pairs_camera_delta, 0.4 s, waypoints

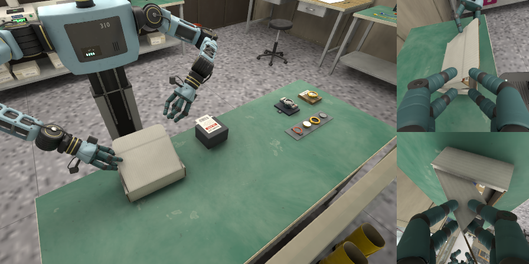R -304 111 773, 77 43 48, -41 -24 88, 13, tips 19 -14 131, 19 15 132, -19 14 131, -19 -15 131. L -105 -64 811, -55 83 8, -54 -42 73, 16, tips 18 16 131, 19 -16 132, -19 -16 131, -19 16 131. Base. Camera 752, -1 -71 -70

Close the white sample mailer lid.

R: position x=+0 y=+0 z=+0 rotation rx=+0.5 ry=-0.2 rz=-0.3 grip=-1 thumb thumb_x=+0 thumb_y=+0 thumb_z=+0 index index_x=+0 index_y=-1 index_z=+0 middle middle_x=+0 middle_y=+1 middle_z=+0 ring ring_x=+0 ring_y=+2 ring_z=-1 | L: position x=-92 y=+7 z=-50 rotation rx=+5.5 ry=-4.0 rz=+4.7 grip=-1 thumb thumb_x=+0 thumb_y=+0 thumb_z=+0 index index_x=+0 index_y=+0 index_z=+0 middle middle_x=+0 middle_y=+0 middle_z=+0 ring ring_x=+0 ring_y=+0 ring_z=+0 | base forward=+0 left=+0 turn_left=+0.0
